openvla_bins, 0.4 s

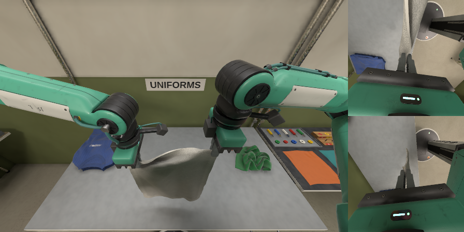R 120 103 344, -1 77 64, 0 64 -77, 4. L -121 154 383, -1 77 64, 0 64 -77, 5. Base. Head 0 40. Camera 1637, 0 -77 -64

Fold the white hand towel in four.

128 128 128 128 128 128 0 128 128 128 128 128 128 0 129 205 127 128 128
